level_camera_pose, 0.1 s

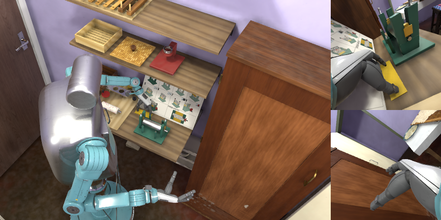R 180 1222 576, 67 -14 73, 73 31 -61, 96, tips 15 -12 123, 21 106 124, 4 106 125. L -25 1516 1219, -8 97 -24, -93 1 37, 52, tips 15 -1 125, 15 -92 125, 6 -44 74. Base. Camera 1534, 6 77 63, 100 -8 0
R545806394567486573573531439096t500500500i500500500m500500500 L494879555492597476407501537052t500500500i500500500m500500500 B500500500

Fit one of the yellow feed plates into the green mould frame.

L490880555494596474403500524046t500495500i500506500m500500499
